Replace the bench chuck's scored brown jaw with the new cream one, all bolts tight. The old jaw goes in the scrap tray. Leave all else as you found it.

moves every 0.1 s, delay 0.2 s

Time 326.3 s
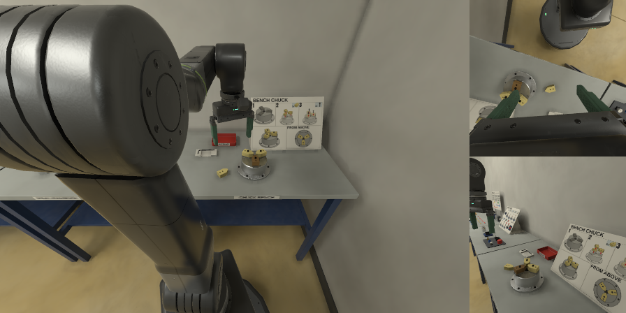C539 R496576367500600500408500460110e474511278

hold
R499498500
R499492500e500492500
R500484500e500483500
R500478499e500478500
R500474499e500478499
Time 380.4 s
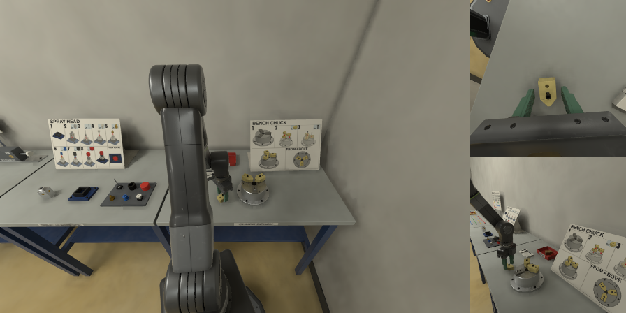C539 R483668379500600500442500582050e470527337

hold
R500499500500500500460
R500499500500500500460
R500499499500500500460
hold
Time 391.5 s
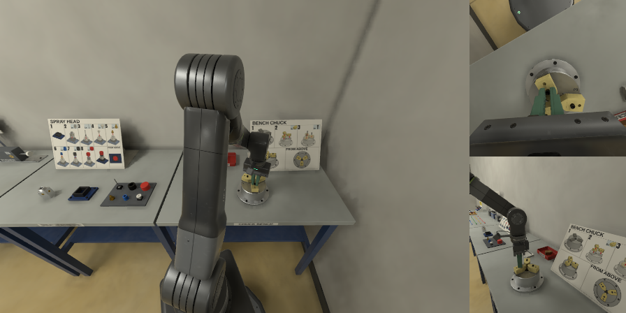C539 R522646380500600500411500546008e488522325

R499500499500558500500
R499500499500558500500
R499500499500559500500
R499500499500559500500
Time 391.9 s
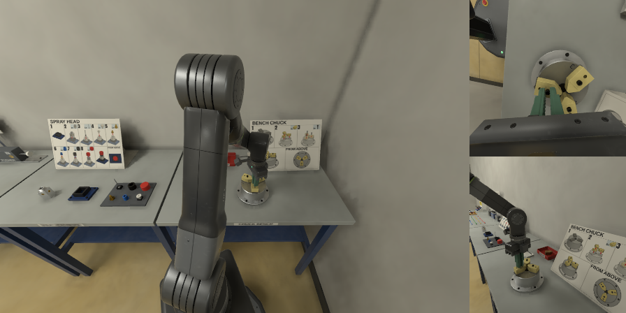C539 R522646380500600500479500598008e488522325

R499500500500558500500
R499500500500558500500
R499500500500558500500
R500500500500557499510
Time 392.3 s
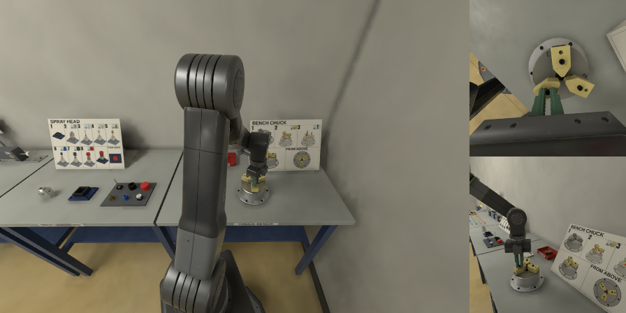C539 R522646380500600500561500579008e488522325

R500500500500539499508
R500500500501516500500
hold
hold
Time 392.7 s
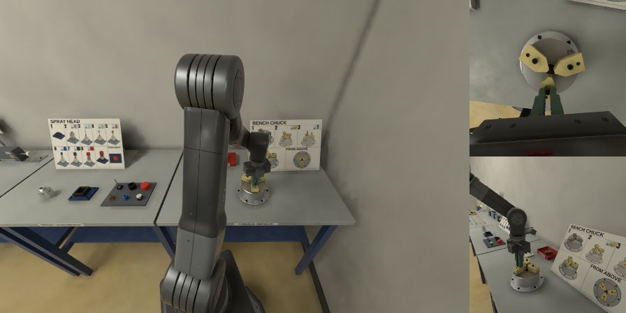C539 R522646380500600499597500523008e488522325

hold
R499499499500498500500
R499499499500480500500
R499499499500457500500
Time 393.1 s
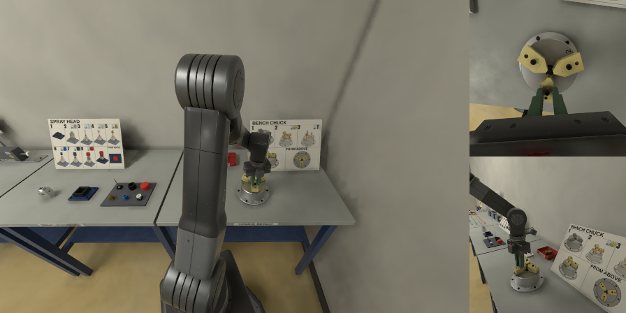C539 R522646380500600500597500523016e488522325

R499499499500445500500
R499499499500442500500
R500499500500442500500
R500499499500442500500
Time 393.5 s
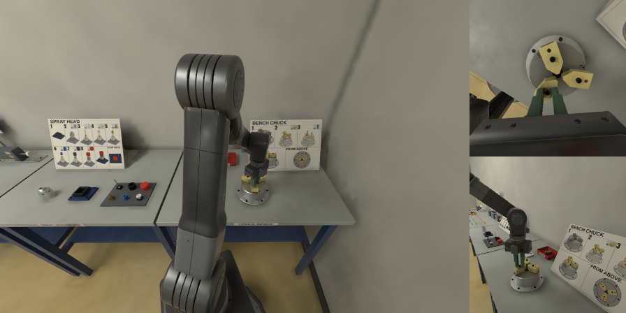C539 R522646380500600500565500576016e488522325

R499500499500442500500
R499499499500442500500
R499499499500441500500
R499499499500441500500
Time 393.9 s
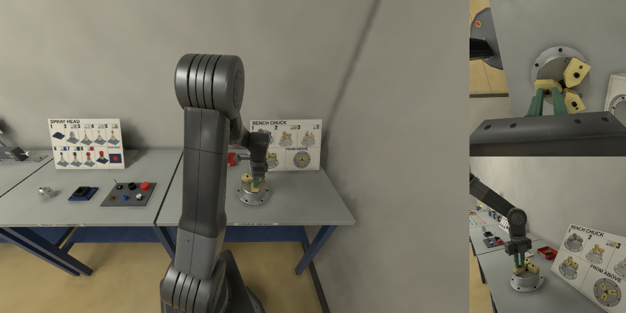C539 R522646380500600500484500599016e488522325

R499500499500442500500
R500499499500442500500
R500499499500442500500
R499499499500442500500
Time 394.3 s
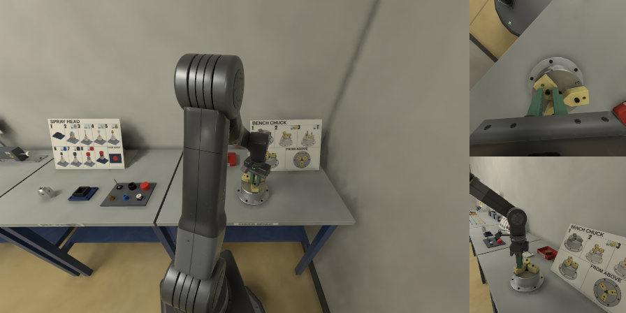C539 R522646380500600500414500550016e488522325

R499499499500442500500
R499499499500442500500
R500500499500442500500
R499500499500442500500
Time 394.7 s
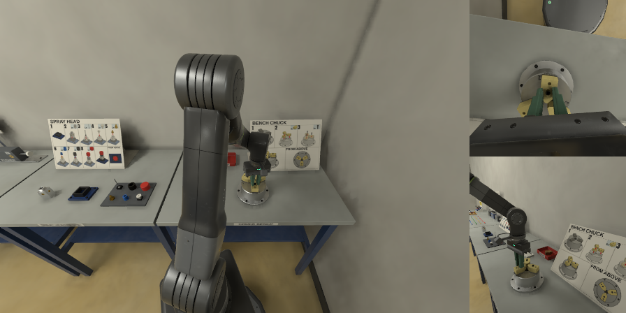C539 R522646380500600500406500466016e488521325

R499499499500442500500
R499499499500442500500
R500499499500442500500
R500499499500442500500
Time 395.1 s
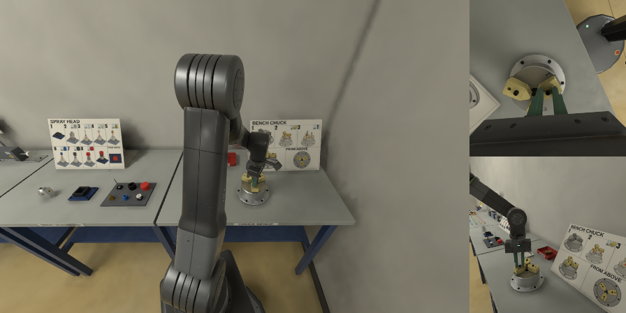C539 R522646380500600500465500406016e488521325

R499499499500441500500
R499499499500443500500
R499499499500461500500
hold
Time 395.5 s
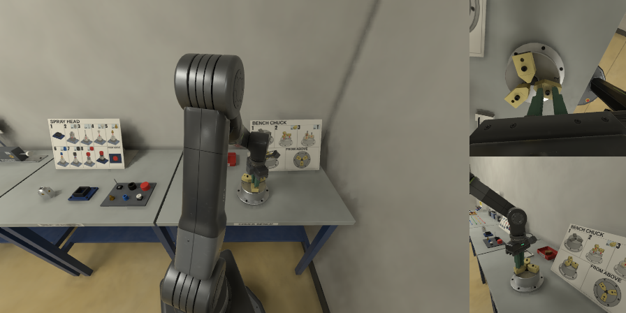C539 R522646380500600500549500413016e488522325

hold
R500500499500500500500
hold
hold
R499499499501500500484
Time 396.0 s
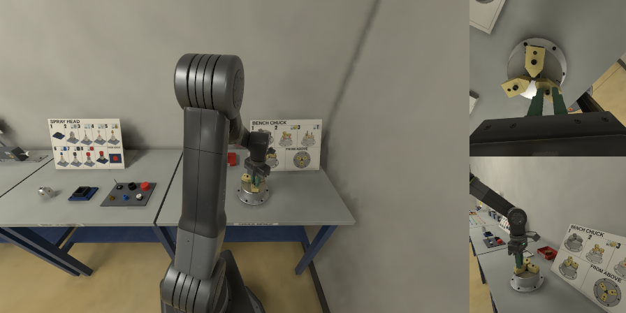C539 R522646380500600499569499427016e488522325

hold
hold
hold
R500499499500502500500
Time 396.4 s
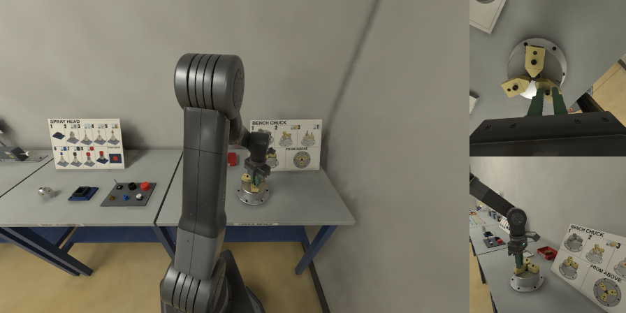C539 R522646380500600500569500427011e488521324

R500499499500520500500
R500500499500543500500
R500500499500555499500
R500500499500557499500
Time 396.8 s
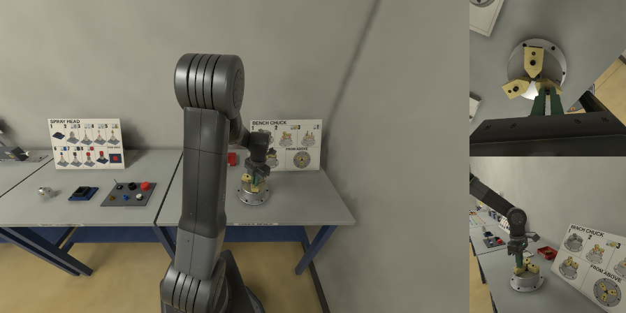C539 R522646380500600500560500420008e488521324

R500500499500558500500
R500500499500558500500
R500500500500558500500
R500500500500558500500
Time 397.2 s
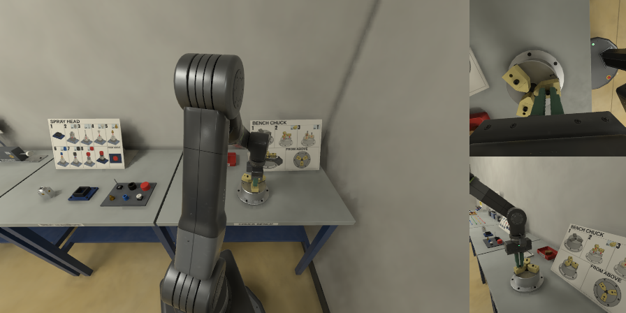C539 R522646380500600500480500402008e488521325

R500500500500559500500
R500500500500559499500
R500500500500558499500
R500500500500558500500
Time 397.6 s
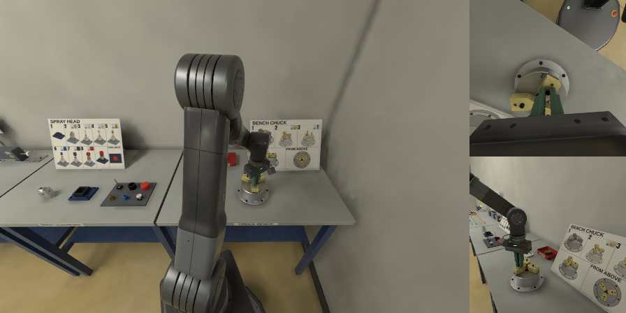C539 R522646380500600500412500453008e488522325

R500500500500558500500
R500500500500558499500
R500500500500558499500
R500500500501558499500
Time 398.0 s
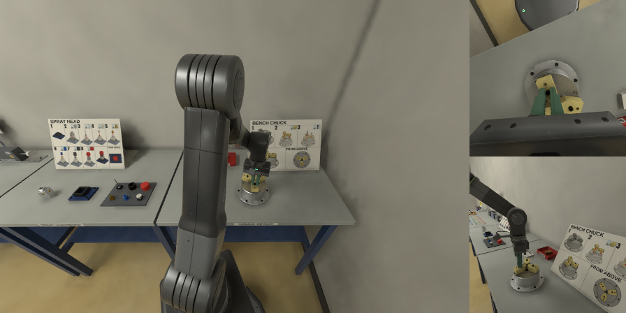C539 R522646380500600499407500537008e488522325

R500500500501558500500
R500500500500558500500
R500500500500558500500
R500500500500558499500
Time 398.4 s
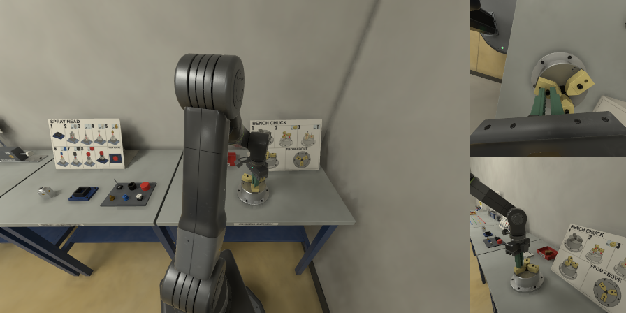C539 R522646380500600500469500595008e488522325

R500500499500559499500
R500500499500559499500
R500500499500558499500
R500500499500556499510
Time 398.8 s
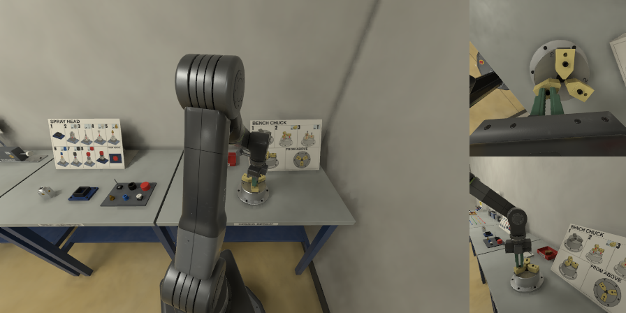C539 R522646380499600499553501585008e488522325

R500500499501539499508
R500500499501516500500
R500500499500503500500
R500499500500498500500
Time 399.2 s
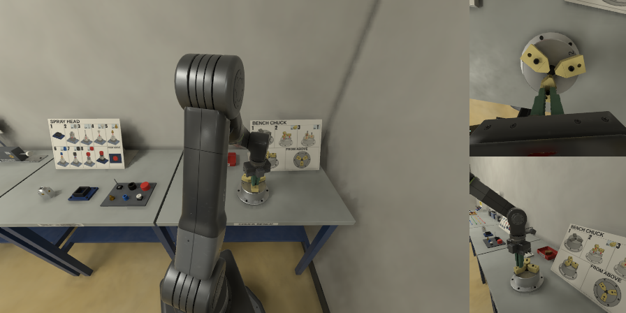C539 R522646380500600500597500525008e488522325

R499499500500480500500
R499499499500457500500
R499499499500445500500
R499499499500442500500
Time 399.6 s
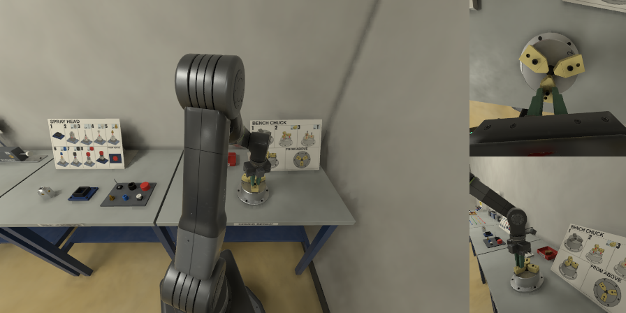C539 R522646380499600500594501534016e488522325

R500500499500442500500
R500500499500442500500
R499499499500442500500
R499499499500442500500
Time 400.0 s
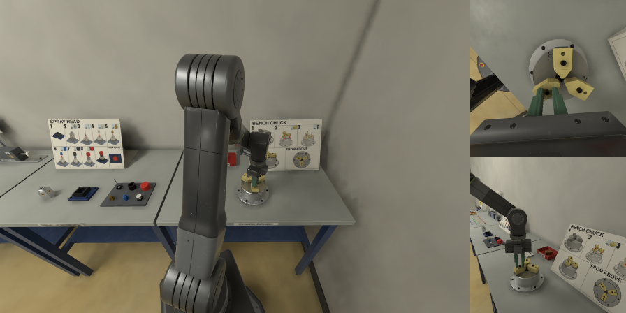C539 R522646380500600500537501593016e488522325

R499499498500442500500
R499500499500441500500
R499499499500441500500
R500499499500442501500
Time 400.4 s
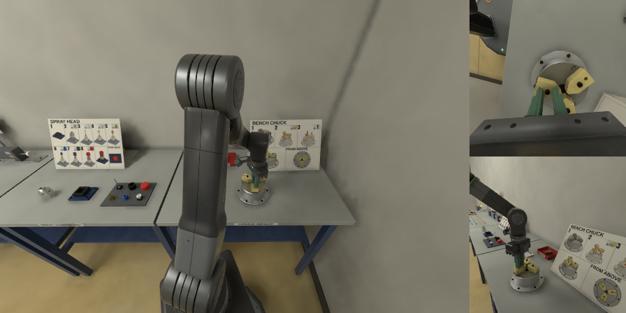C539 R522646380500600499453501588016e488522325

R500499499500442501500
R500500499500442500500
R499500499500442500500
R499499499500442500500
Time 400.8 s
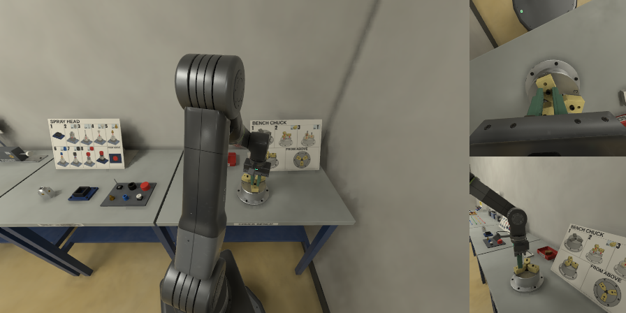C539 R522646380500600500402500520016e488522325

R499499499501442500500
R499499499501442500500
R499499499500442500500
R500499500500442500500
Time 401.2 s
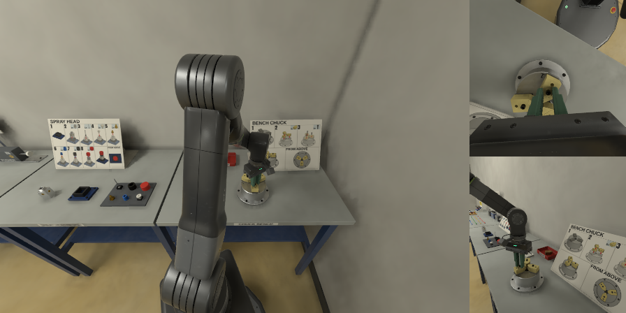C539 R522646380500600500421500438016e488522325

R500500500500442500500
R499500499500442500500
R499499499500441500500
R499499499501443500500
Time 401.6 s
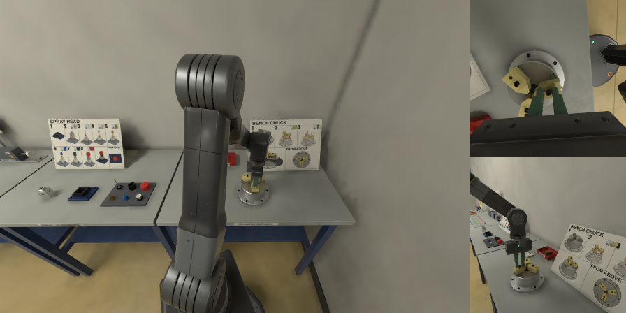C539 R522646380500600500497500400016e488522325

R499499499501462500500
R499499499500485500500
R500499499500497500500
R500500499
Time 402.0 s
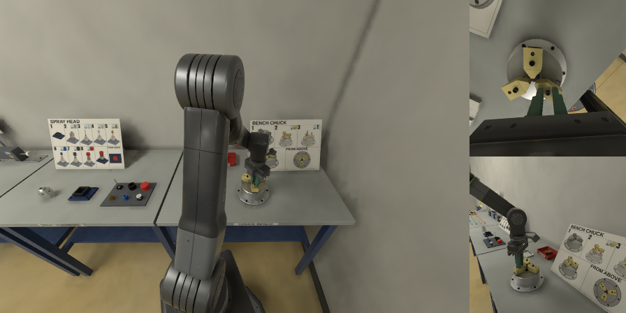C539 R522646380500600500566500425016e488522325

R499500499500500500484
hold
hold
hold
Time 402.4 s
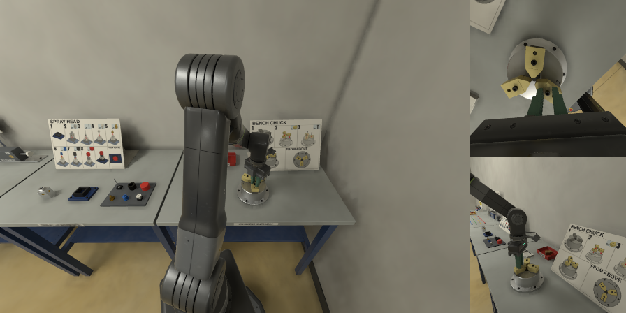C539 R522646380500600500569500427016e488522325

R499499499500502500500
R499499499500520500500
R499499499500543500500
R499499499500555499500
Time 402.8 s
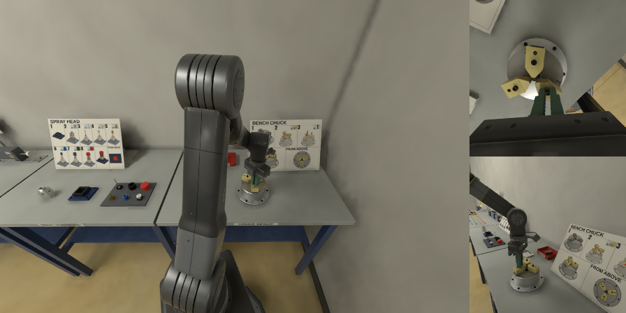C539 R522646380500600500568500427008e488522325

R499499499500557499500
R499499499500558500500
R499499499500558500500
R499499500500558500500
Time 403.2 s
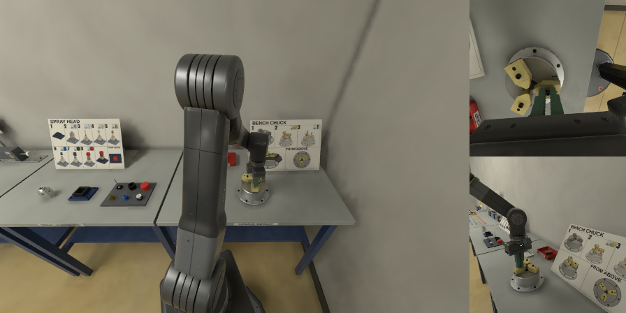C539 R522646380500600500501500400008e488522325

R499499500500558500500
R499499500500558500500
R500499500500559500500
R500499500501559499500
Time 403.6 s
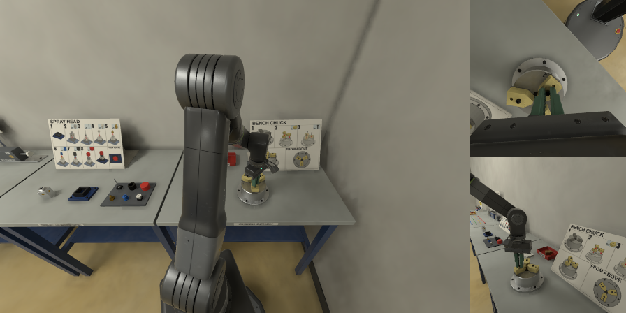C539 R522646380500600499424500435008e488522325

R500499500501558499500
R500499500500558500500
R500499500500558500500
R500499500500558500500
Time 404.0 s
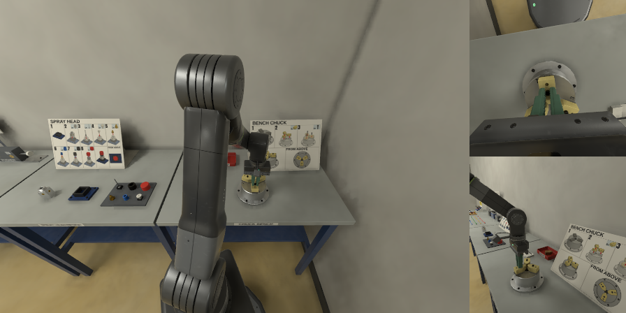C539 R522646380500600500401500516008e488522325

R500499500501558499500
R500499500500558499500
R500499500500558500500
R501498500500559500500
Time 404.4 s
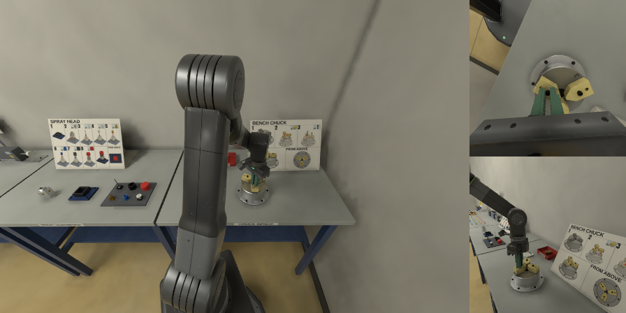C539 R522646380500600499449500586008e488522325

R501498500501559499500
R501498499500558499500
R501498499500558499500
R501498499500558499500
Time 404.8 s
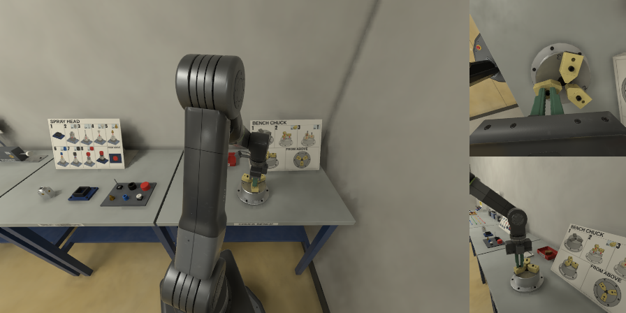C539 R522646380499600500534501594008e488522325

R500498499500556499510
R500498499500539499508
hold
R500499499500503500500
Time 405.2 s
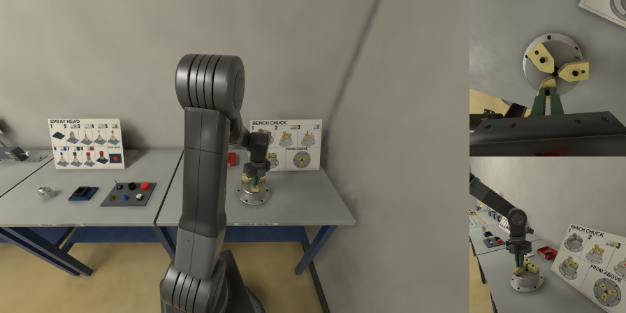C539 R522646380499600500593501536008e488522325

R499500499500499500500
R499500499500480500500
R499499499500457500500
R500499499500445500500
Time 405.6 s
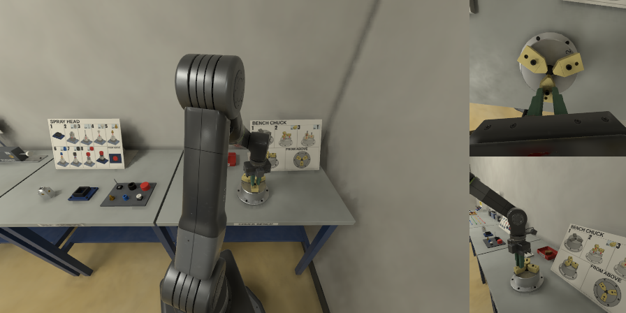C539 R522646380500600500597500523016e488522325

R500499499501442500500
R499499499500442500500
R499499498500442500500
R499500499500441500500
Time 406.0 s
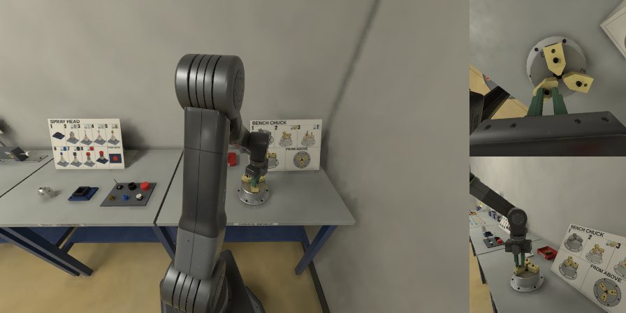C539 R522646380500600500556500583016e488522325

R499499499500442500500
R499499499500442500500
R500499499500442500500
R500500499500442500500
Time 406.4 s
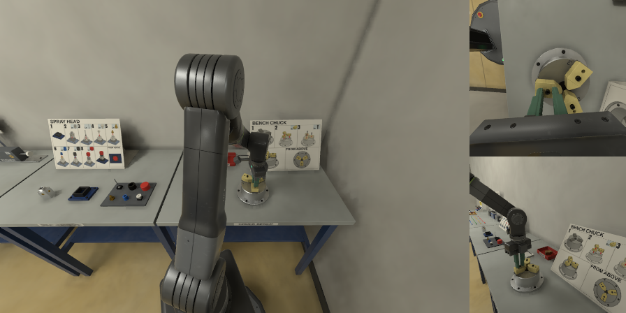C539 R522646380500600500473500596016e488522325

R499499499500442500500
R499499499500442500500
R499499499500442500500
R500500499500442500500
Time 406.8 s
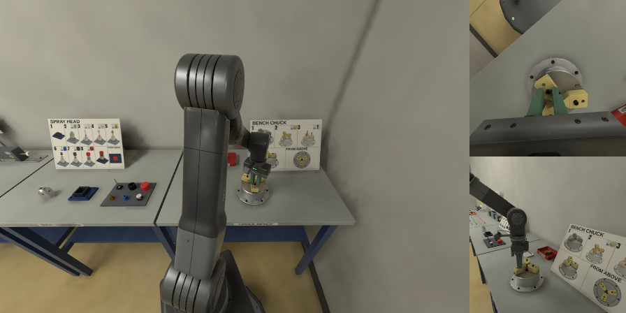C539 R522646380500600500409500541016e488521325

R500499499500441500500
R499499500500441500500
R499499500500442500500
R499499499500442500500
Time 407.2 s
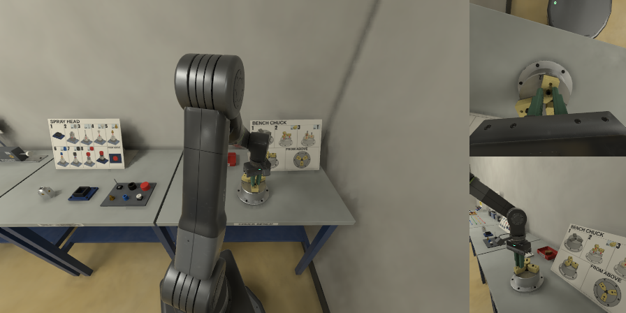C539 R522646380500600500410500456016e488522325

R499499498500442500500
R499499499500442500500
R500499499500442500500
R500500499501442500500
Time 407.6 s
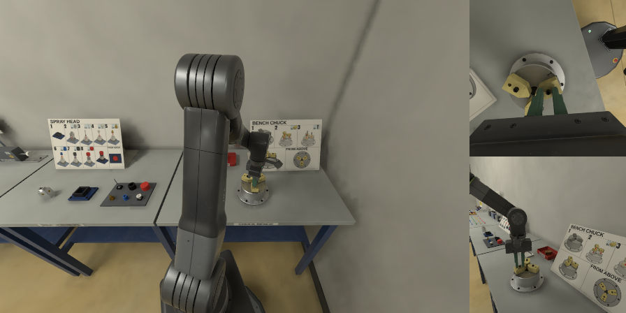C539 R522646380500600500476500403016e488522325

R499500499501443500500
R499499499500461500500
R499499499500485500500
hold
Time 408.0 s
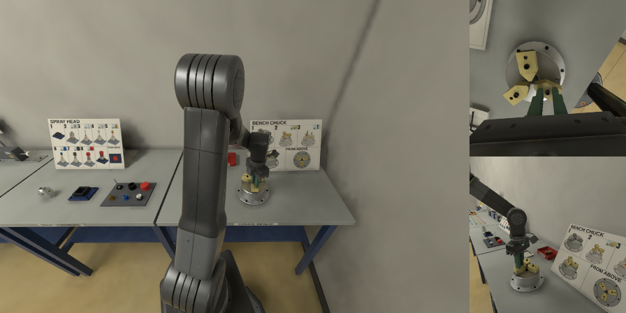C539 R522646380500600500558500418016e488521325

R499499499500500500500
hold
R500499500500500500484
hold
R499500499
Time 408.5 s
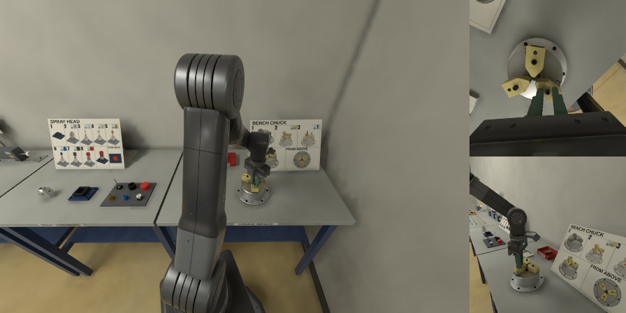C539 R522646380500600500569500427016e488521325

hold
hold
hold
R499499499500502500500
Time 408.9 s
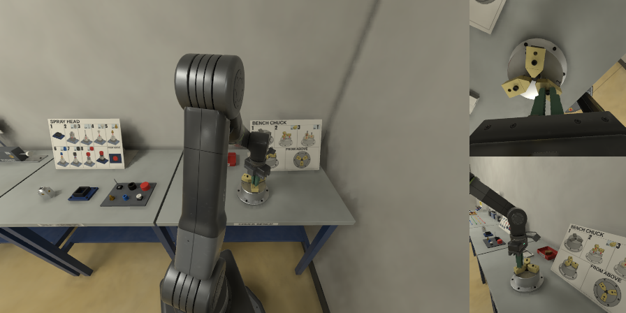C539 R522646381500600500569500427008e488522325

R499499499500520500500
R499499499500542500500
R499500499500555499500
R499500499500558499500
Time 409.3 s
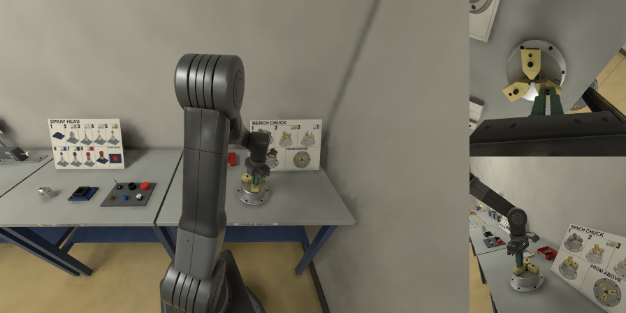C539 R522646380500600500552500414008e488522325

R499500499500558500500
R499500499500558500500
R499500500500558500500
R499500500500558500500
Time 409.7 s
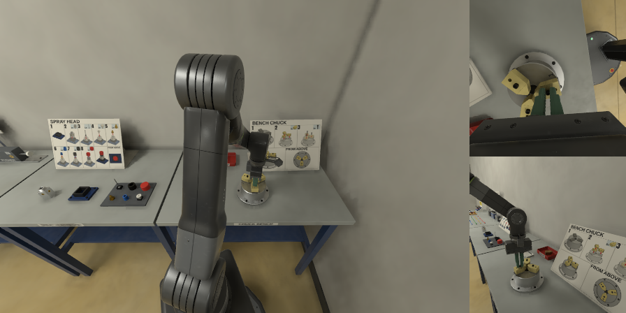C539 R522646380500600500469500405008e488521325

R499500500500558500500
R499500500500558500500
R499500501500558500500
R500500501500558499500
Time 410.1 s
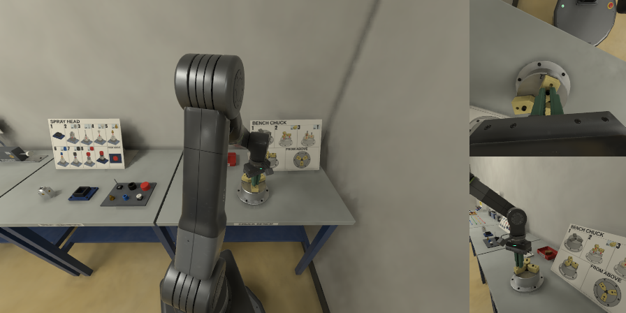C539 R522646380500600499407500463008e488522325

R500500501501559499500
R500500501501559499500
R500500501501558500500
R501500501500558500500
